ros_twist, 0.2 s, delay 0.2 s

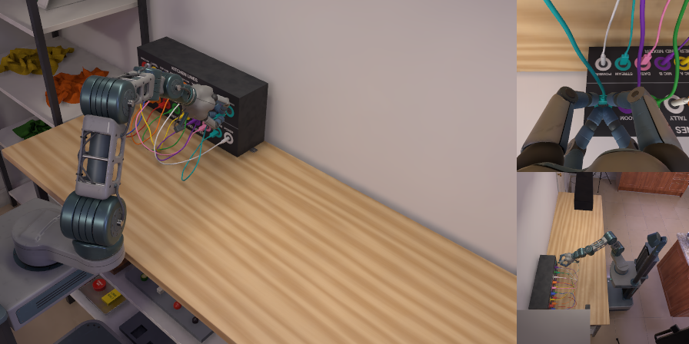R 687 -4 181, 76 -3 -64, 48 69 54, 11, tips 0 -21 156, 21 0 156, 0 9 151, -10 0 151. Base. Camera -324 -940 1026, 63 48 -62, 64 -77 5

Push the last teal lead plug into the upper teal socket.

twist: {linear: {x: 0.000, y: 0.000, z: 0.000}, angular: {x: 0.00, y: 0.00, z: 0.00}}
gripper: {position: 0.000}
thumb: {thumb_x: 0.000, thumb_y: -0.013, thumb_z: 0.008}
index: {index_x: 0.020, index_y: 0.000, index_z: 0.010}
middle: {middle_x: 0.000, middle_y: 0.018, middle_z: 0.013}
ring: {ring_x: -0.018, ring_y: 0.000, ring_z: 0.013}
cmd_vel: {linear: {x: 0.000, y: 0.000}, angular: {z: 0.00}}
